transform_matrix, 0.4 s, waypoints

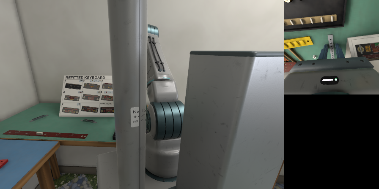R 601 -2 14, 25 -11 -96, 38 93 0, 26. Base. Camera -277 202 445, 90 -32 -30, -34 -94 1
matrix: -0.892 0.378 0.247 0.601 0.364 0.926 -0.105 -0.002 -0.268 -0.004 -0.963 0.014; gripper: 0.026
base: 0.000 0.000 0.000

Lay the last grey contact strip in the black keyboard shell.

matrix: -0.892 0.379 0.246 0.601 0.364 0.925 -0.105 -0.003 -0.268 -0.005 -0.963 0.013; gripper: 0.000
